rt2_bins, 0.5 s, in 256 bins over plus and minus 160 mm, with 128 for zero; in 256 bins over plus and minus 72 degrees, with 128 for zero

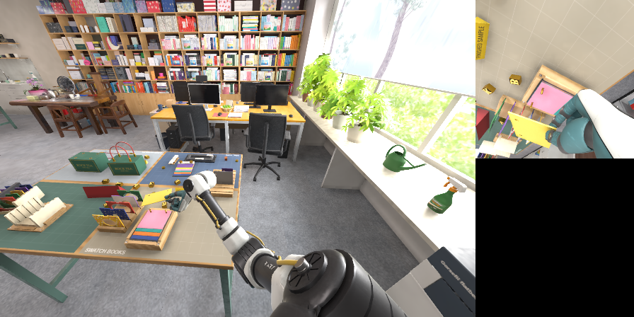R 626 -212 179, 81 58 -9, -18 10 -98, 0, tips 15 41 125, 16 54 126, 6 44 65, -10 42 58, -21 41 53. Base. Head -46 32. Camera 55 -69 712, 59 -60 -54, -72 -70 0

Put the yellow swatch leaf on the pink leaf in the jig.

0 128 128 128 128 128 128 255 128 128 128 128 128 128 128 128 128 128 128 128 128 128 128 165 242 110 128 128
